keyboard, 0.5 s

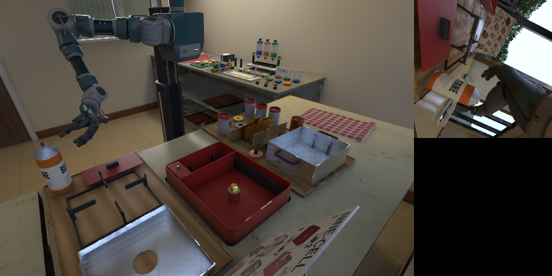R -461 353 625, -51 30 -81, 85 1 -53, 82, tips 15 -2 124, 24 95 126, 6 95 125, -10 40 66, -21 39 60. Base. Camera 1277, -1 50 86, 100 2 0

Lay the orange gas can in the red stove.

> a13 f8 s23 thumb 0 1 0 index 0 1 0 middle 1 0 0
